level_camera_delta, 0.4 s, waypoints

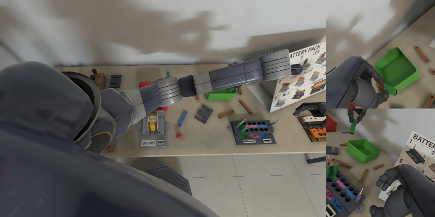R 572 534 249, -32 94 11, -36 -23 90, 40, tips 15 19 125, 24 74 126, 6 74 125, -10 40 66, -21 39 60. L 303 474 390, 0 100 0, -3 0 -100, 5, tips 15 -33 124, 15 -61 125, 6 -45 63, -10 -42 56, -22 -42 51. Base. Head 34 60. Camera 1526, 0 87 49, 100 0 0

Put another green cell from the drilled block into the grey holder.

R500500500500500500499t500500500i500499500m500500500r500500500l501500500 L595528406500509500495t501487495i502513496m500501500r500500500l501500500 B500500500 E500500
